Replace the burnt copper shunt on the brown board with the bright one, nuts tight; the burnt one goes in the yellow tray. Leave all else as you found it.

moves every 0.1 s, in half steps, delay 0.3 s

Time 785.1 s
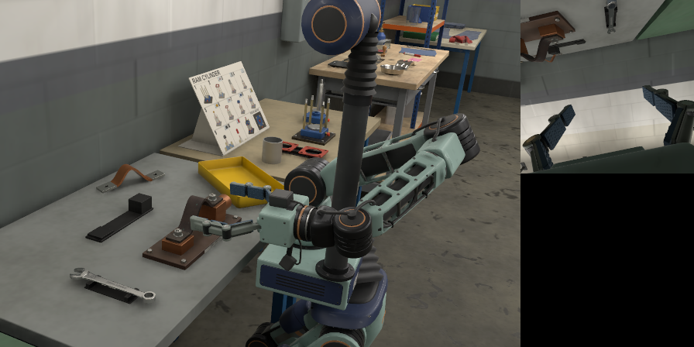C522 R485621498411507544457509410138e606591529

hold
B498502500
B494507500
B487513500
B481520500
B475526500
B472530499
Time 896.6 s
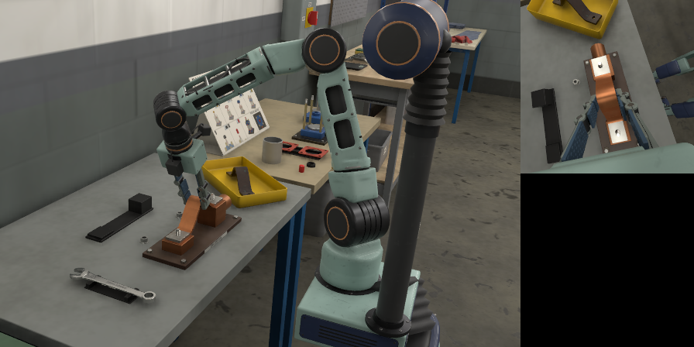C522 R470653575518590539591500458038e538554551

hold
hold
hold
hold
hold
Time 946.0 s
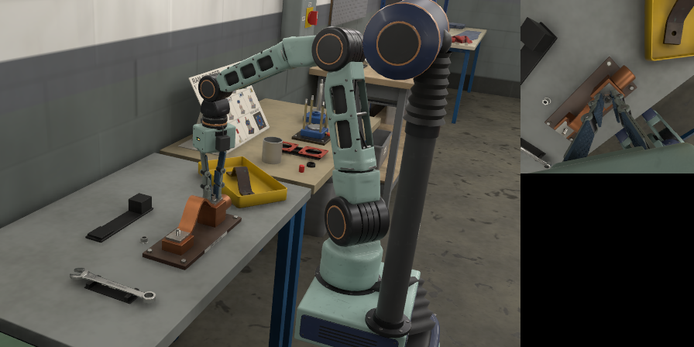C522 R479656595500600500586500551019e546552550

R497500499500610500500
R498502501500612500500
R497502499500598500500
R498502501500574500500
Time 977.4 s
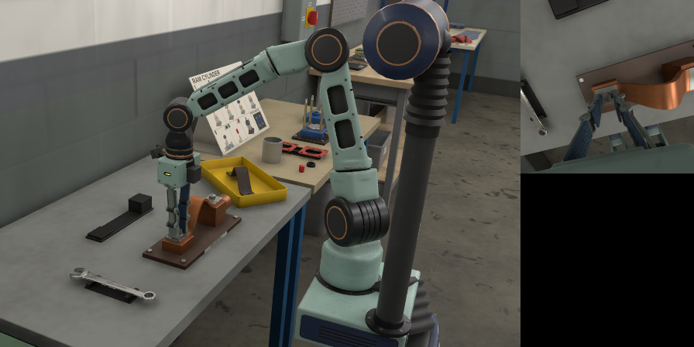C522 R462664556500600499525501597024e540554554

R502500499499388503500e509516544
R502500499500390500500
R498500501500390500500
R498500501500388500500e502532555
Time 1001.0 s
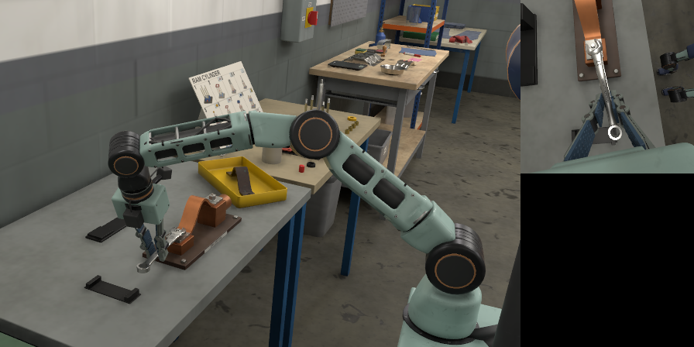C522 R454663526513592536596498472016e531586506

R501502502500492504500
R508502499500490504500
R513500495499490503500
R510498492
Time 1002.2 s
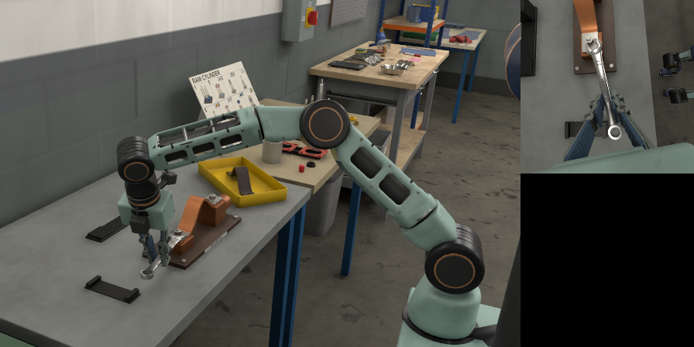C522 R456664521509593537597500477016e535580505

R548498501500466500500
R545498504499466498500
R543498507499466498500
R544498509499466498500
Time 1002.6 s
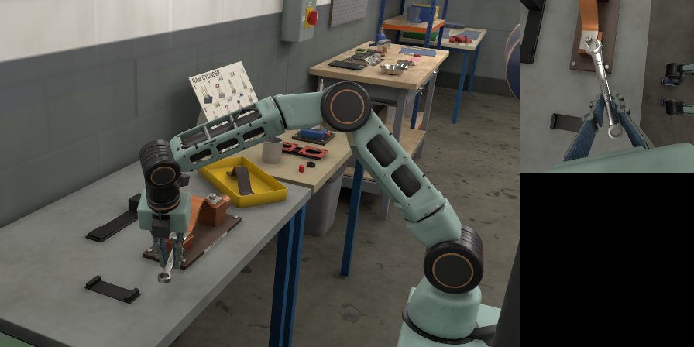C522 R464664519500592538600500498016e543572506

R544498513500466500500
R543498516500466500500
R541500518502466499500
R540500521502466499500
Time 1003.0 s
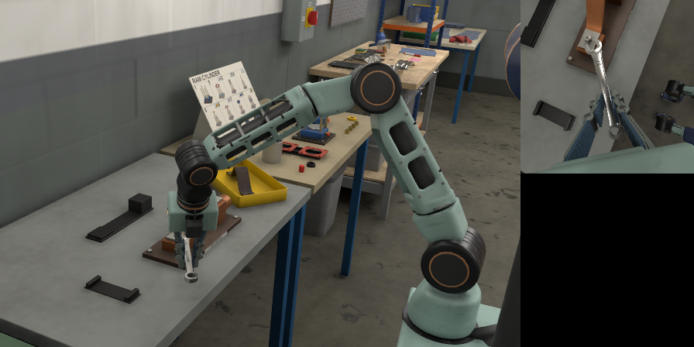C522 R475664521489592537596500527016e560560507

R539498523500466500500
R539498528500466500500
R535498529500466500500
R533498530500466500500
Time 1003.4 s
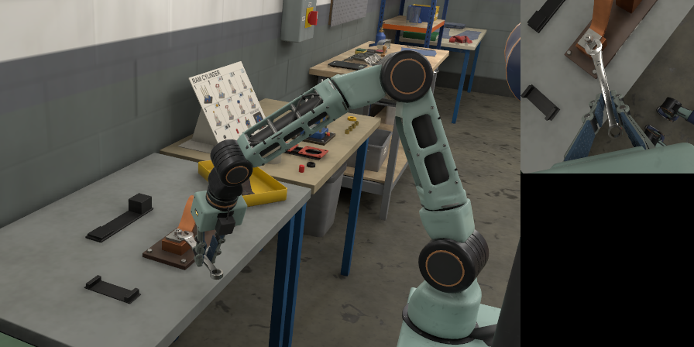C522 R483664526480592533586500552016e573554506

R529498530499468498500
R519498521502480499500
R504500509502494499500
R493500503
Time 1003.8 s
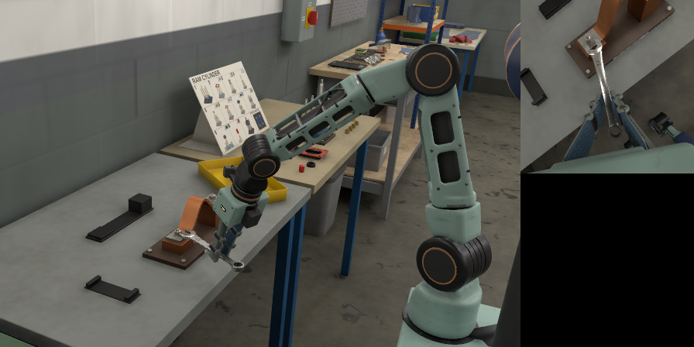C522 R490664531473592528572500570016e581551505

R485500506
R482500509
R482498509
R482498509
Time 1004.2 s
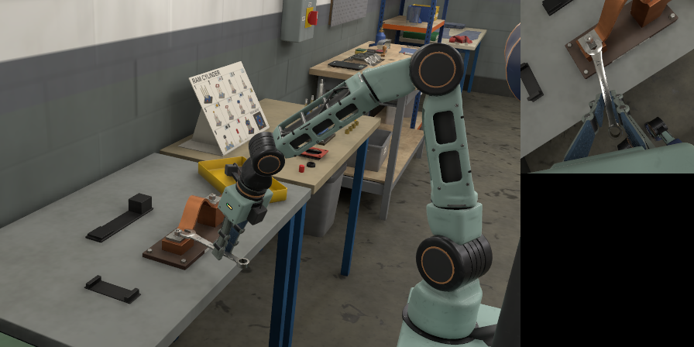C522 R490664534472592527568499573016e582551506

R484498508
R487500505501502502500
R489500500501504502500
hold
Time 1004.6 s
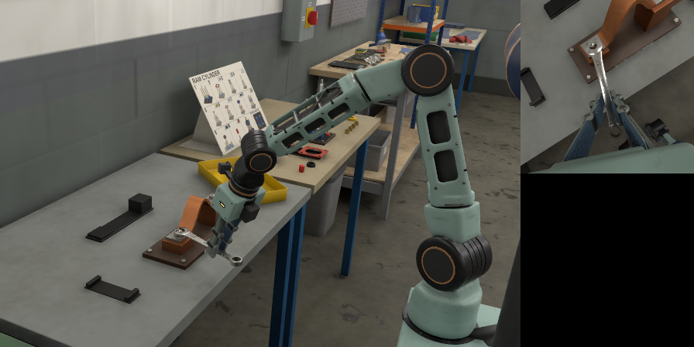C522 R487664535472592527568499573016e580552508

hold
hold
R479500480500514500500e478510509
R458500463500530500500
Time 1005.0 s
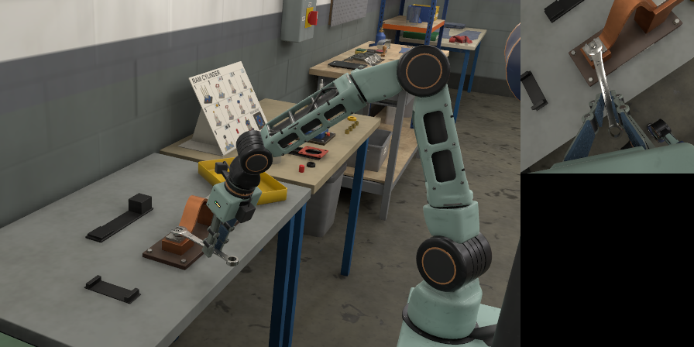C522 R485664535472592528570500572016e578553509

R448500460500534500500
R444500462498532505500
R443500469498530507500
R442500471497530508500
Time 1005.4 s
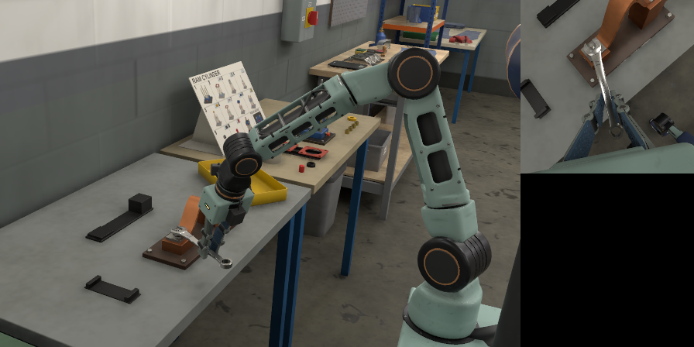C522 R481663532480592533582497557017e570556510

R437500475497530508500
R434500481498528507500
R431500484498530507500
R431500488499528509500
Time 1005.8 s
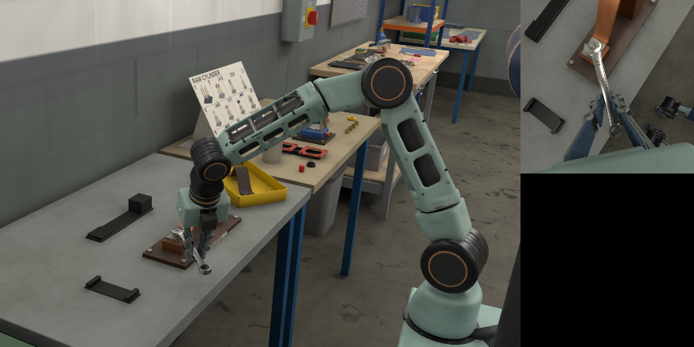C522 R473664528490592538594496533016e558562509

R429500494500528511500
R428500498500528511500
R427500505500528511500
R426500509502528510500
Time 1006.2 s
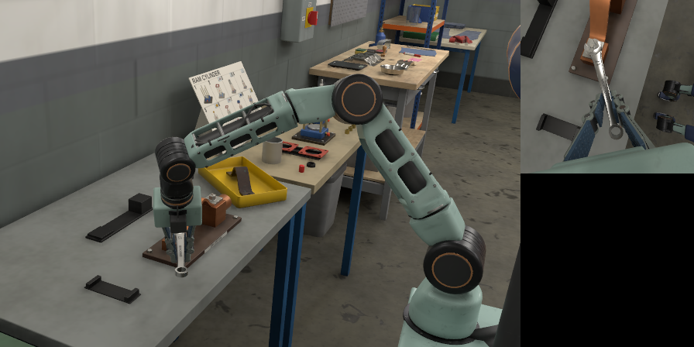C522 R466664526500592539599495510016e548568508

R427500516503528512500
R430502519503524512500
R446502517503512512500
hold
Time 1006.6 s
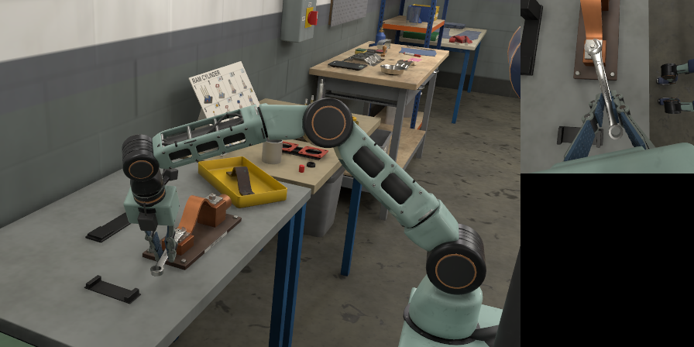C522 R457663526512592538598494483016e536580506

hold
R478500509503492512500
R491500504503490512500e524466512
R502500499502490510500
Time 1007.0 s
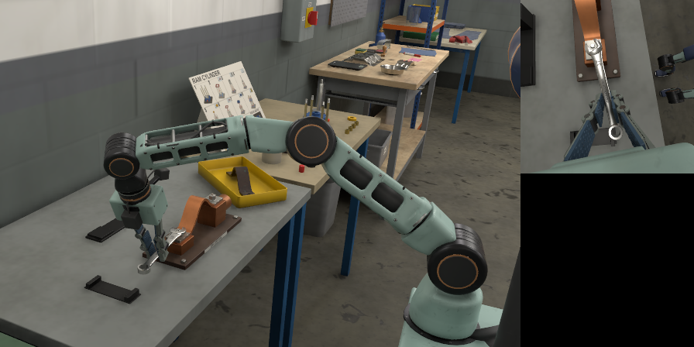C522 R454664526516592536596495471016e529588504

R510500494501492504500
R512500491
R506498489500498500500
R502498484
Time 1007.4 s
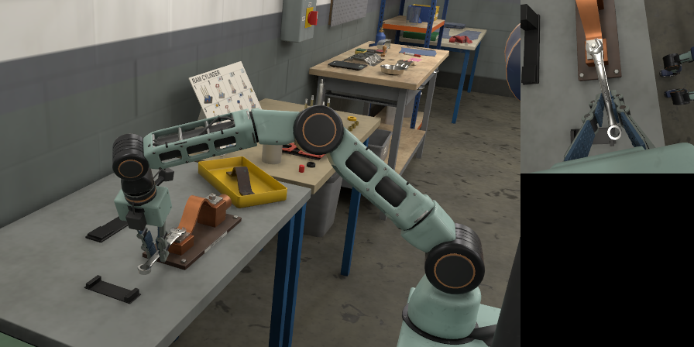C522 R454664526510592538597500475017e532583505

R502500478
R502500478
R503496480
R502480489499500498500
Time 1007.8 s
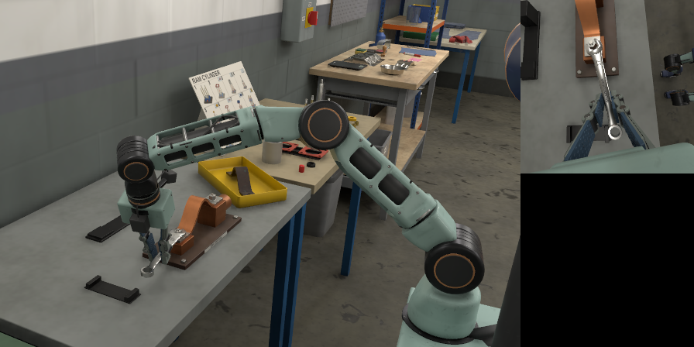C522 R456664523509592538597500477016e535580505

R502464499497496499500
R507446512495484498500
R515436522492470497500
R526438533490464495500
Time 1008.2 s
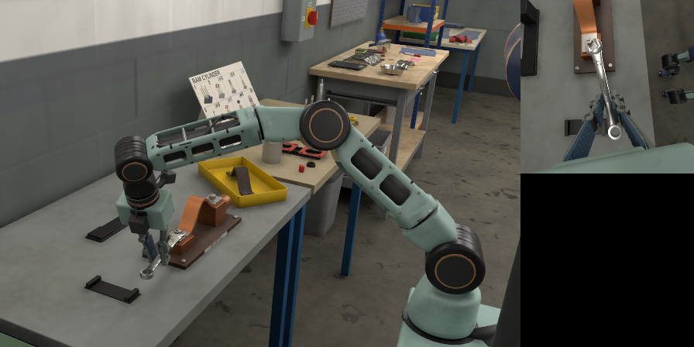C522 R456661520509592538597499477016e535580503

R532448543490466495500
R536458553490466497500
R536464555490464497500e562464538
R542470557492464497500e561470536
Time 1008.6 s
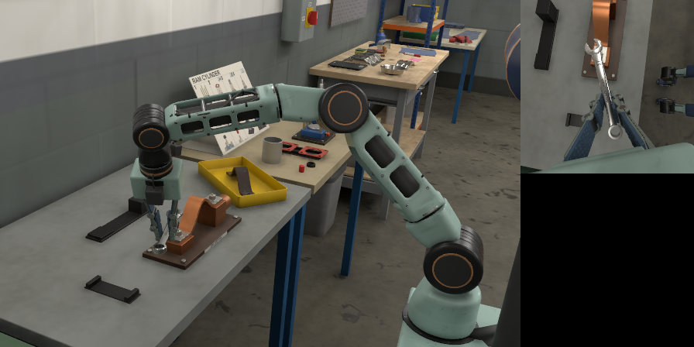C522 R460649525503594534600497499016e543572507

R542474559493466498500
R543478560493466498500
R543482560495464498500
R544488562496464500500
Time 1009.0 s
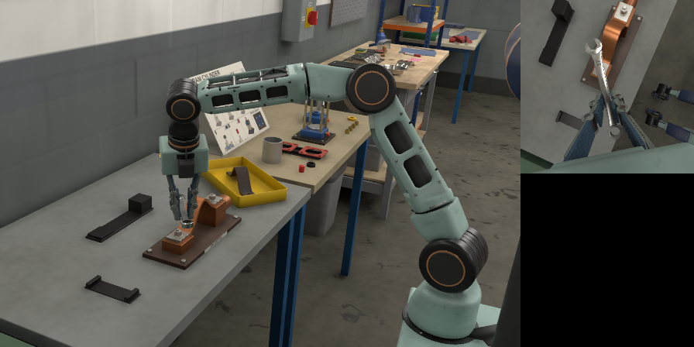C522 R470641539496596526595496529016e560563515

R544488562496464501500
R544490562496464501500
R544492562496464501500
R544496564496464501500
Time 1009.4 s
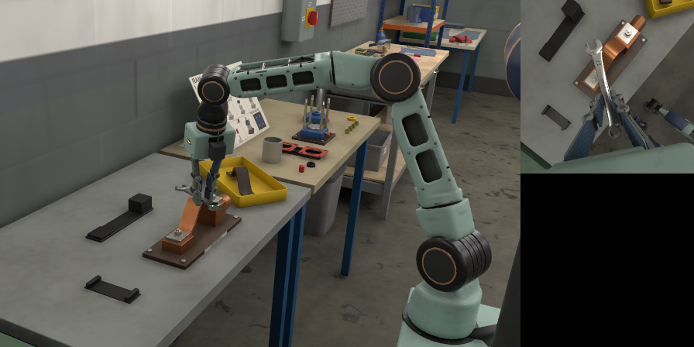C522 R480638552489597521584498554016e572558519

R544496562497462503500
R544500562499462503500e543500528
R544502562500464504500e542504531
R544504564500464504500
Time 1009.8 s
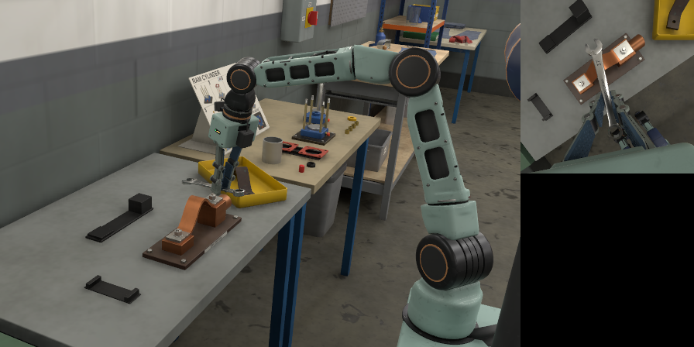C522 R489637566482597514566501576016e581556523

R544506562500464506500
R543508560500464506500
R543512560500464506500
R543516560503464507500
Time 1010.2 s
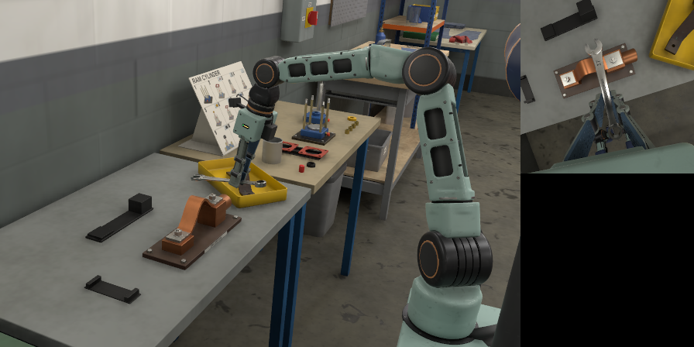C522 R498637578477597509545503589016e588557528

R543520560503464507500
R542526559504464509500
R540532558504464509500
R534542549504464509500
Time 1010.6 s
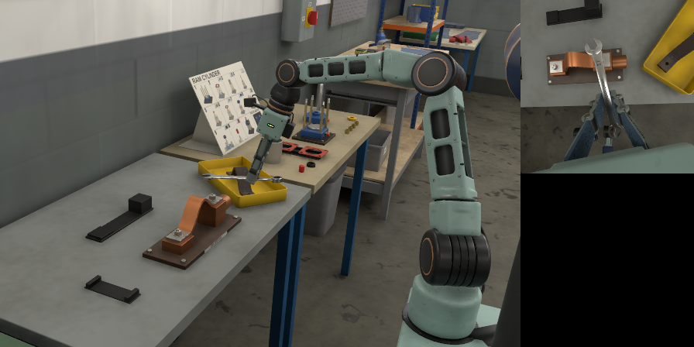C522 R507641591471596502519504598016e596561536

R529548540504466509500e536546553
R519544527504474509500
R512536515503484507500
R503520503
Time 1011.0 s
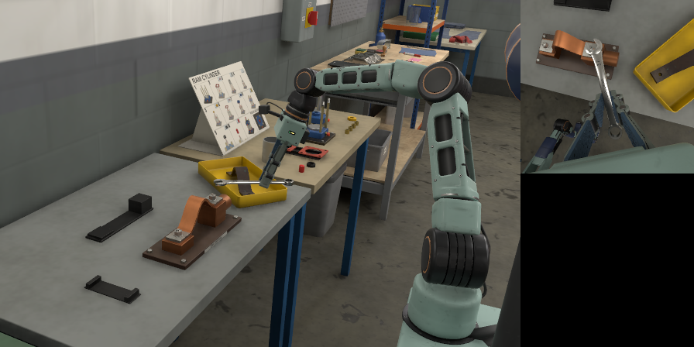C522 R515649602465593495492502600016e603568546

R501506502
hold
R500498500500498500500
hold
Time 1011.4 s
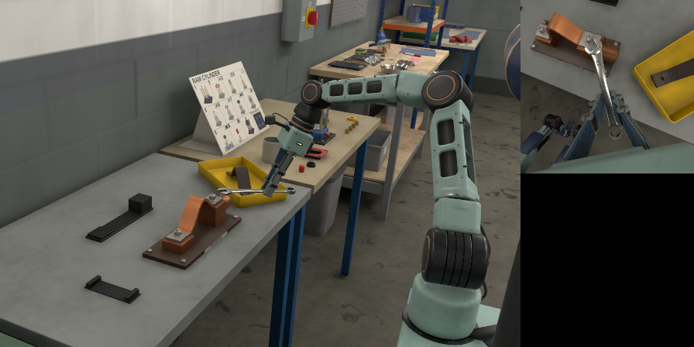C522 R518655605462592493481500598016e608574552

R500500500
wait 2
R491502499500498500500
R482506498500494500500
R479506495
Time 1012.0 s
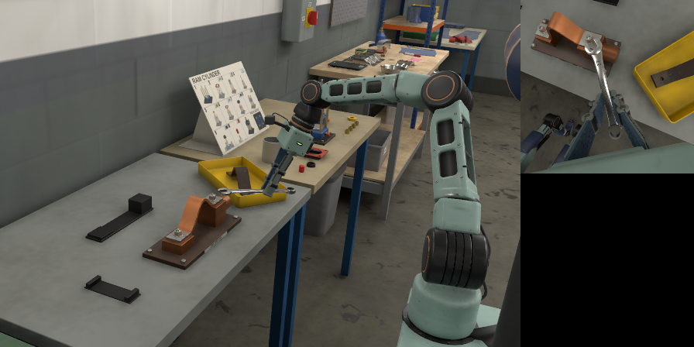C522 R518655605462592493481500598016e608574553

R477502492
R478498487
R477498485
R489498487500504500500
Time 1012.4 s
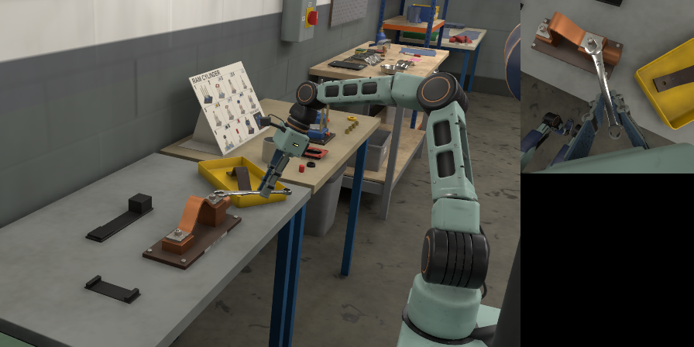C522 R514656605462592492478500598016e605576554

R500498489498506501500
hold
R501500497498502501500
hold
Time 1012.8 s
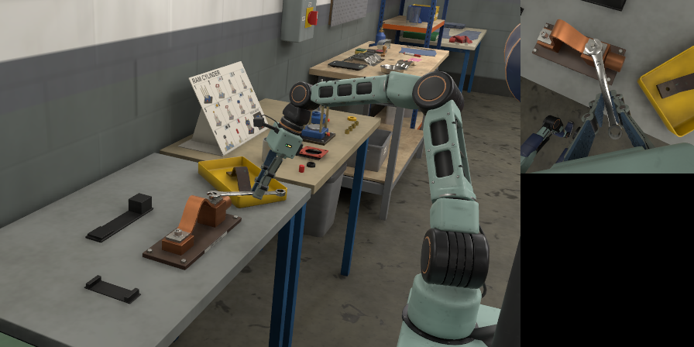C522 R511656602462592492480500598016e603575553

hold
R503498481500514500500
R504498462500532500500
R504496449500538500500
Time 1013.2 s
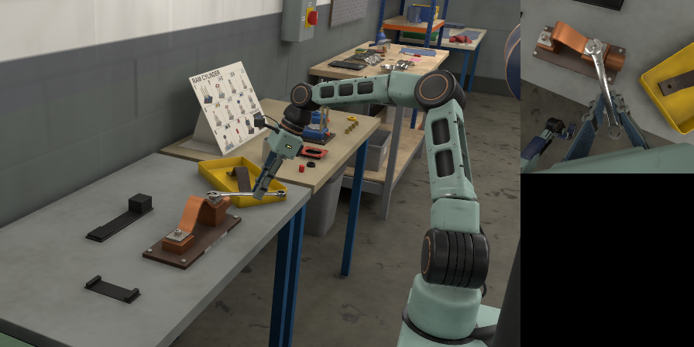C522 R511656602462592493482500598016e604574552

R499496449499538498500
R495498448497536499500
R492498447497536499500
R488498447497536499500
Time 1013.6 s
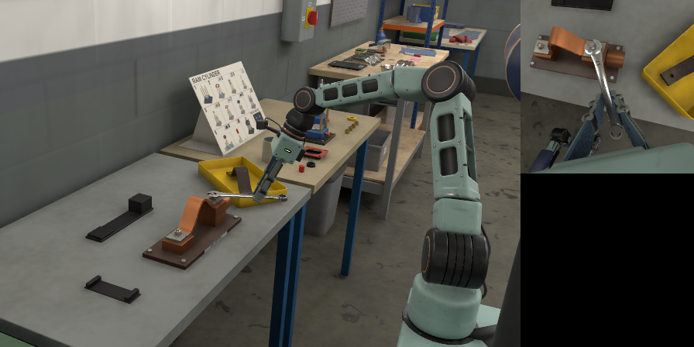C522 R511656596460592501502499600016e605566543

R483498446497536499500
R477500447496536501500
R473500446496538501500
R469498448496536501500
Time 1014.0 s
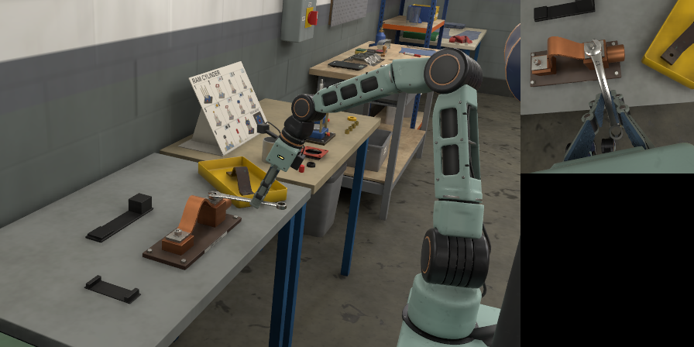C522 R510656586464592515534498594016e598555526

R463498450496536501500
R459500451496536501500
R454500454496536501500
R451498457497536503500
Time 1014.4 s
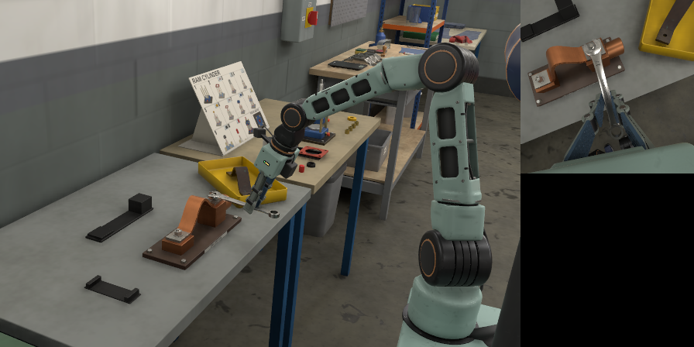C522 R506656579469592524557498582016e593553517

R449498462497534503500
R459498471496520506500
hold
hold
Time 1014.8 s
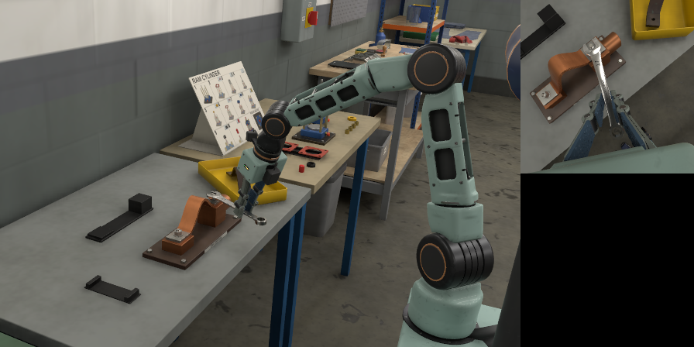C522 R500656571479592533580497559017e583553513

R486496491498494505500
R494496496498492505500
R503496501499490503500
R510498503499490503500
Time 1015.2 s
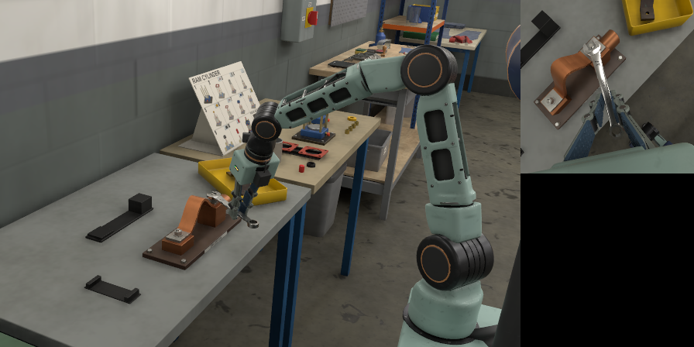C522 R498656570480592534584498554017e583553514

R511498502
R511498496
R513498490502500499500
R517498489
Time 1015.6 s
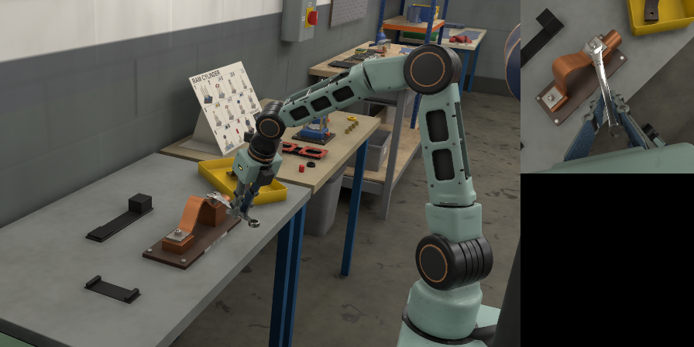C522 R499656570477592531581500559016e585552513

R519500488
R520500490500498500500
R524498506500486500500
R527498524500472500500
